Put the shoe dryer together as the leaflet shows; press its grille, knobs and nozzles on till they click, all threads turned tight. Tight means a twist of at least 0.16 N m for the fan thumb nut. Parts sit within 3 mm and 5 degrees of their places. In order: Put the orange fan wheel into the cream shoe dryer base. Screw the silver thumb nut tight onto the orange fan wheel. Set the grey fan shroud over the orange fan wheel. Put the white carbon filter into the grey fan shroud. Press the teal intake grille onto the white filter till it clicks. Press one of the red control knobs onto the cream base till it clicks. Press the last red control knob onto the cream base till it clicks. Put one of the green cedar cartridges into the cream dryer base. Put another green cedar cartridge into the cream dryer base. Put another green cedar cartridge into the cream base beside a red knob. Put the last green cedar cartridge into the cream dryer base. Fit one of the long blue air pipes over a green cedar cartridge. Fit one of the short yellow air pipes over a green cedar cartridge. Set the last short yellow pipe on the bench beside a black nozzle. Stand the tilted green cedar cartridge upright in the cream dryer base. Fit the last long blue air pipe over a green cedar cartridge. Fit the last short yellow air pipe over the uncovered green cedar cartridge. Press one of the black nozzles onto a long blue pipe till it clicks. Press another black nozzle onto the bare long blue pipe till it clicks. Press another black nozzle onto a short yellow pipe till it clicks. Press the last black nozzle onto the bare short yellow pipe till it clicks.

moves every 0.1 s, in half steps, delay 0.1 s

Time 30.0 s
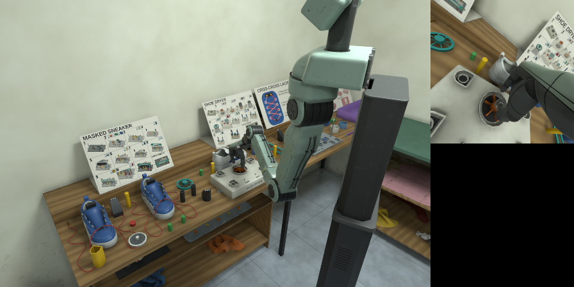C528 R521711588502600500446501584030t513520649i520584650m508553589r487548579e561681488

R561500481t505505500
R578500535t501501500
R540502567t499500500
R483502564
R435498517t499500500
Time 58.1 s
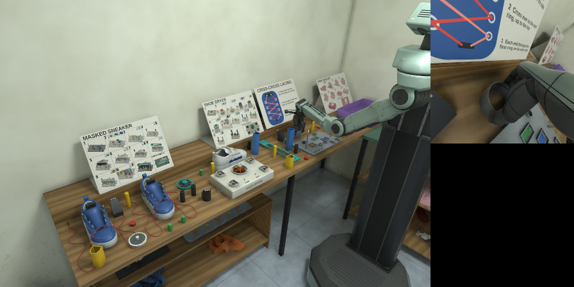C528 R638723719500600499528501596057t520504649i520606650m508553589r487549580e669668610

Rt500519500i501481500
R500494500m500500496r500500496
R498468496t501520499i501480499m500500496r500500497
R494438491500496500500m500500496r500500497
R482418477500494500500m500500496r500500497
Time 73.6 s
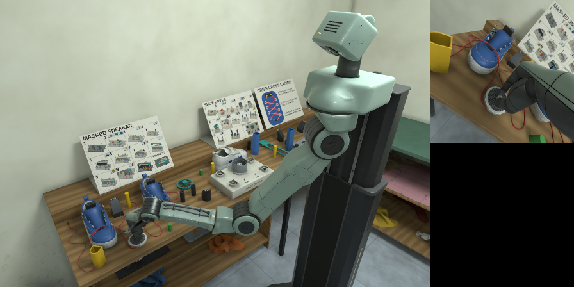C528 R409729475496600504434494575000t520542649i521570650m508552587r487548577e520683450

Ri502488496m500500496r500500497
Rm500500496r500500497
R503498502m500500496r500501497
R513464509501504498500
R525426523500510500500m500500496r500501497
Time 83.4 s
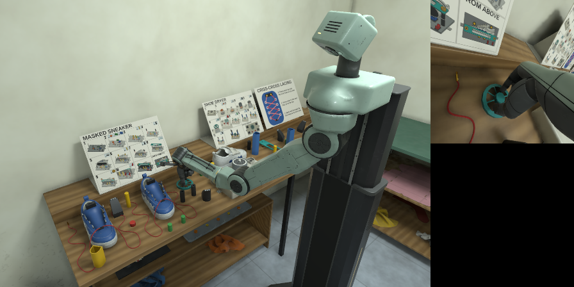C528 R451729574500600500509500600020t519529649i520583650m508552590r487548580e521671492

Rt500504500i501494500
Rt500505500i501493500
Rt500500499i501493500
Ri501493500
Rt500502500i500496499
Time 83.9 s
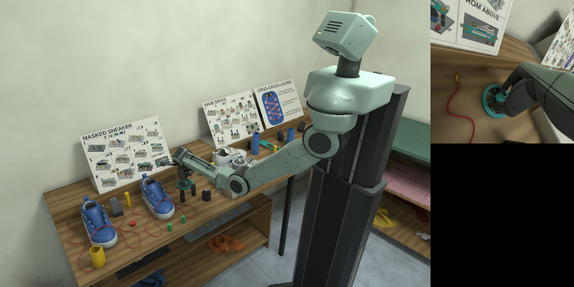C528 R451729574500600500509500600013t519532649i521578651m508552590r487548580e521671492

Rt501514497i501488496m500500498r500500498
Rt502525493i503479492m500499496r500500496
Rt503532490i505473489
R503500500t503530490m500500496r500500496
R506474499m500500496r500500497
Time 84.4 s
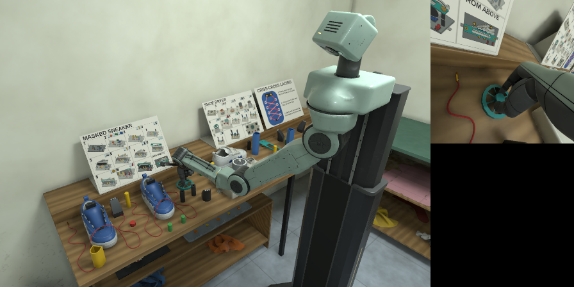C528 R451729574500600500509500600010t519534648i521574650m508552586r487548576e521671491

R512442501m500500496r500500497
R532422506t504528491m500500496r500501497
R555420510
R569426511500502500500t505528491m500500496r500501497
R578432512
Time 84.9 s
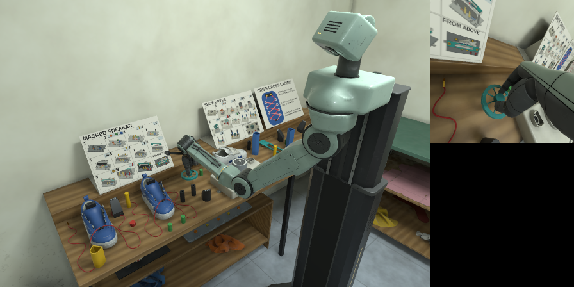C528 R460712576500600501509499600010t518534648i522574650m508552580r487549571e525674491

R581434515t505529490m500501497r500501497
R583436516498502499500
R587444514
R591454515t505528491m500501499r499502499
R596466518498502499500
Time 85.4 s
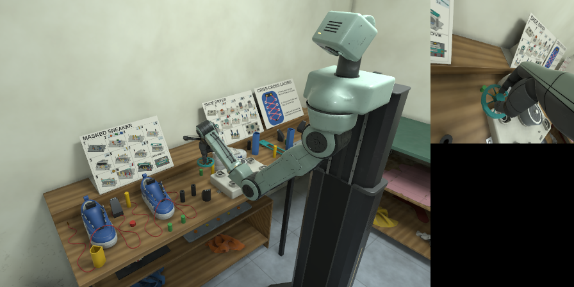C528 R483695580499600501511499599011t519534648i522574650m508553577r487550568e535679493

R600480519
R601490517500502497500
R603496516
R603500519500502500500
R599504518
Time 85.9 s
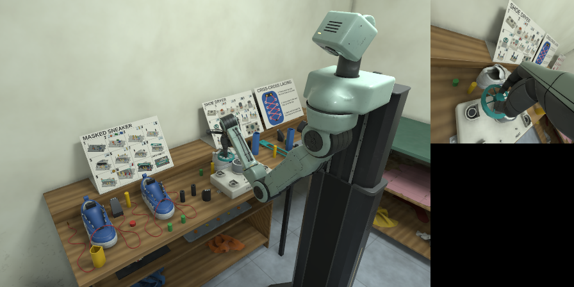C528 R511691585500600500512500599011t520534649i522574650m508554576r486552567e547684495

R579510514498502499500
R556518509500502497500
R526520505
R507518500
R500510500
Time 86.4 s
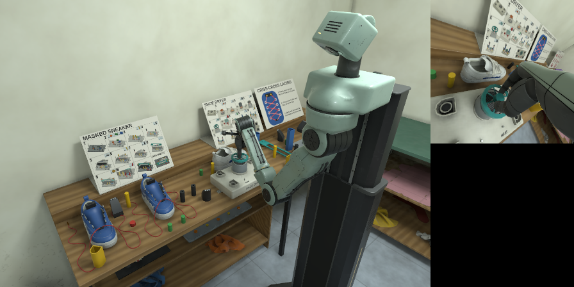C528 R527695587500600500513500599011t520534649i522574650m508554576r486552567e557688494

R500504500
hold
R500500500
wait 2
R500510503502504501500
R500520503503508500500
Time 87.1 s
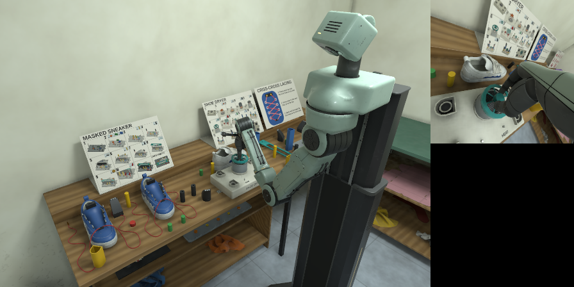C528 R527696587500600500513500599011t520534649i522574650m508554576r486552567e557688493

R500516500
R500506500
R500508500
R500514500
R500520500
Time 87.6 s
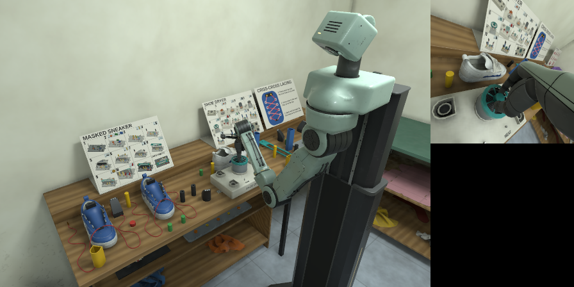C528 R527700588500600501517499599011t520534649i522574650m508554576r486552567e558689491

R500524500t505529490
R501526498
R500536500
R500536500t503528491i504472489
R500532500
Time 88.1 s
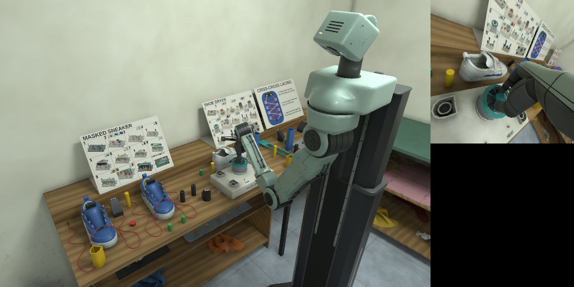C528 R527702588500600502517498599011t519534648i522574650m508554576r486552567e558690490

R500516500
R501498498
R501492498
R500490500
hold
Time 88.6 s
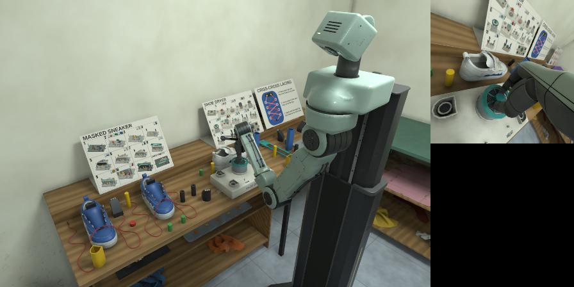C528 R527702588500600501517499599011t519534648i521574650m508554576r486552567e558690491

hold
hold
R500504500t503522494i504479493
R501508498t501508498i501493498
Rt500499500i500501500
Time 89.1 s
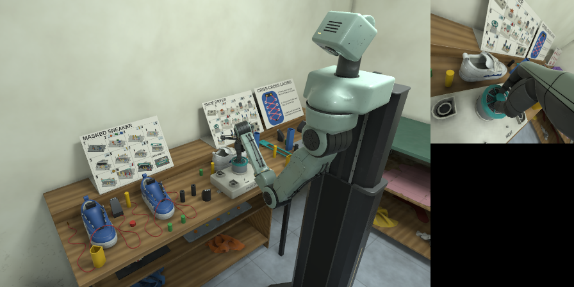C528 R527701588500600501517499599011t519534648i521574650m508554576r486552567e558690491

hold
Rt500499500
Rt500499500i499500500
R500496500t500497500i499502500
R498488499t501494500i499508499m500499503r500498503
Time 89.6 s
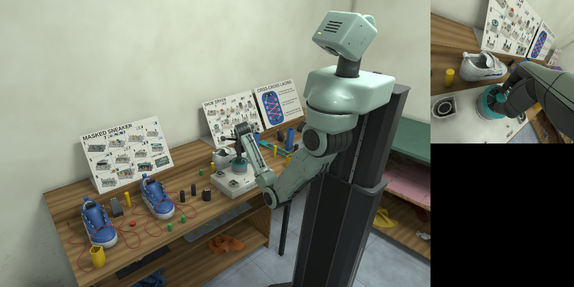C528 R527702588500600501517499599015t518531649i521577651m508554576r486552567e558690490

R490468493500498500500t501492500i499512499m500497505r501497507
R476454482500494500500t501493500m500499509r501497508
R447466464500488500500m500500507r501498508
R423486446500482500500t500499500m500501507
R412496438500480500500m500500505r500500504
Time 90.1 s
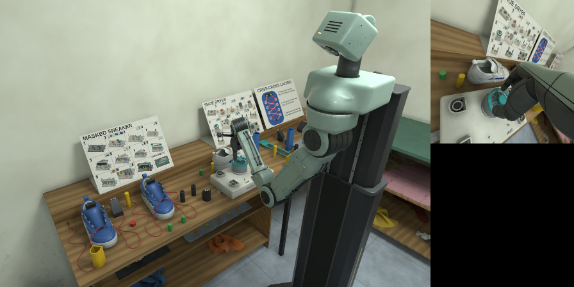C528 R518694582500600502510498599029t519522649i519589650m508552585r487548577e555688491

R412498438500480500500m500500503
R412500440500480500500
R412500440502478501500
R411500439500478503500
R412500438499480502500
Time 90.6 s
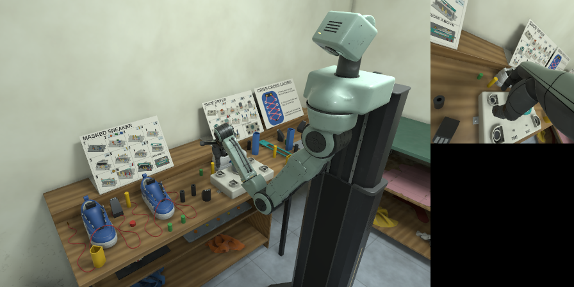C528 R493694565500600503490497599029t519523649i519589650m508552589r487549580e547690484

R413500439500480500500
R412500440500480500500m500500501
R412500440499480502500
R413500439500480503500
R412500438500480503500
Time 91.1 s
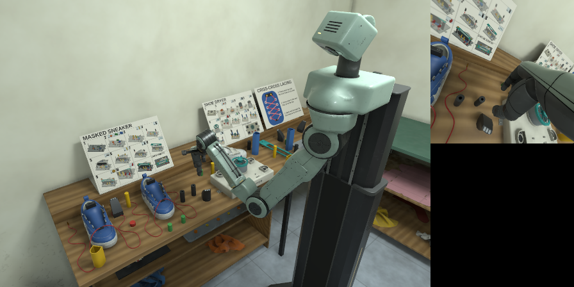C528 R469694548500600504471496596029t519523649i519589650m508552590r487549580e539688478

R411498439499480502500
R412498440499478502500
R413500439500478503500
R413500439500480503500
R413500439502480501500
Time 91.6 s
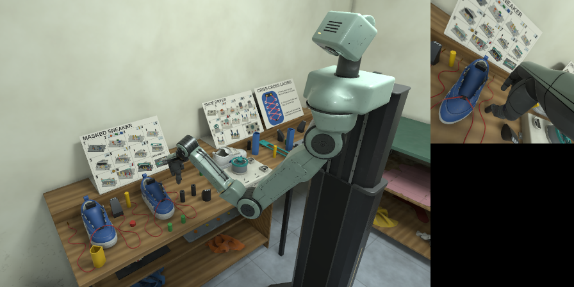C528 R444694531498600504453496588029t519523649i519589650m508552590r487549580e529685473

R412504440502480501500
R412510440499480502500
R415518440499480502500
R417526441500480503500
R419536445500480503500
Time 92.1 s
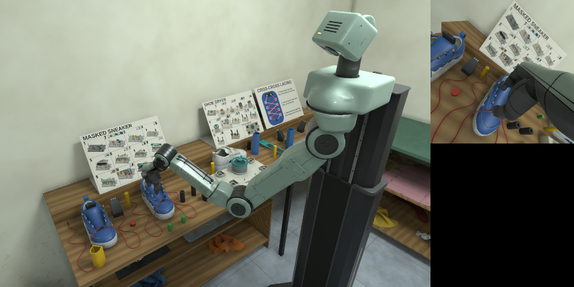C528 R419697514498600504437496577029t519523649i519589650m508552590r487549580e518679468

R420544446500480503500
R425552450499478504500
R434560454499480504500
R457562471502484504500
R481556486500488503500
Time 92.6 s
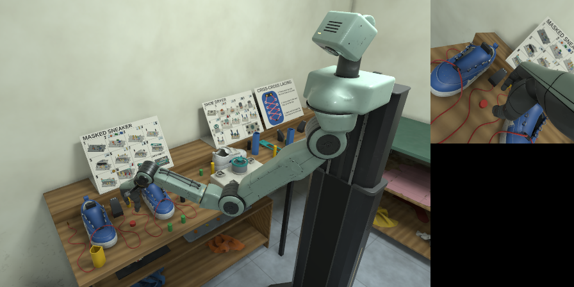C528 R399711500497600504423495564029t519523649i520589650m508552590r487549580e510673464

R494540495
R500524503
R502512504500500503500
R502504501
hold
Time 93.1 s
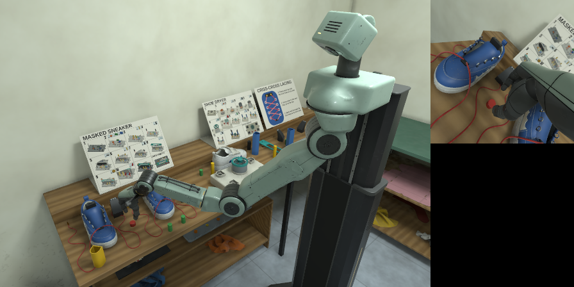C528 R397719499495600504421494561029t519523649i520589650m508552590r487549580e510673463

hold
hold
R500526500500496500500t500504500i500497500
R503550500500490500500t500505500i500496500
R504550498500488500500t500505500i500496500
R501538498500490500500t500504500i500496500
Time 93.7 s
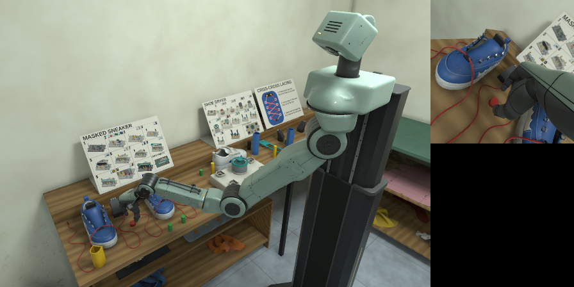C528 R398724499495600504419494558025t519526649i520587650m508552590r487549580e511674464

R500524500500494500500t500504500i500496500
R500512500500496500500t500504500i500496500
R502506501t500504500i500496500
Rt500504500i500496500
Rt500504500i500496500
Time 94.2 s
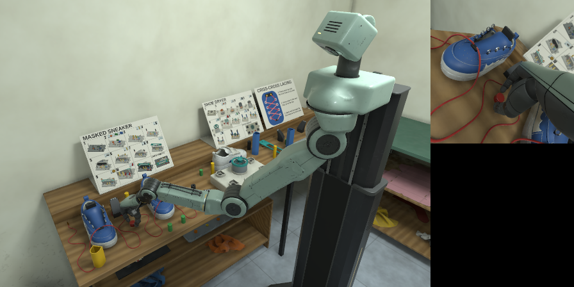C528 R398731499496600503415494553016t519531649i520582650m508552590r487549580e512675464

Rt500504500i501496500
Rt500504500i501496500
Rt500501500i500498500
Rt500505499i500495499m500500499r500500499
Rt501511497i501489497m500500496r500500496
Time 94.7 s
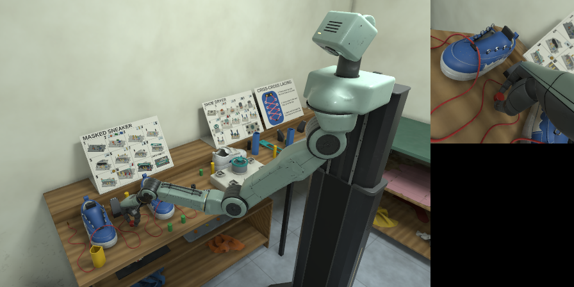C528 R398731499495600503415494553010t520535649i521578650m508552590r487549580e512675464

Rt501516495i502484495
Rm500500496r500500496
R501494498500502500500t502516495i503484495m500500496r500500497
R502470497500506500500m500500496r500500497
R508446493500512500500m500500496r500500497
